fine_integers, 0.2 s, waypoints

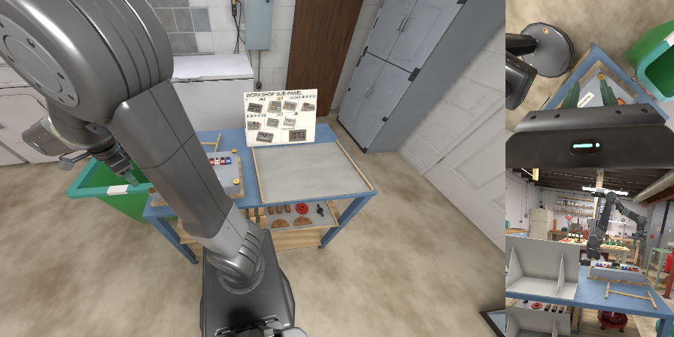R 336 329 217, 0 0 -100, 74 67 0, 38. Camera -92 -13 667, 66 -12 -74, -18 -98 0
33600,32877,21679,12710,28712,-50,3834

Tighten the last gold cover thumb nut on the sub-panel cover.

done
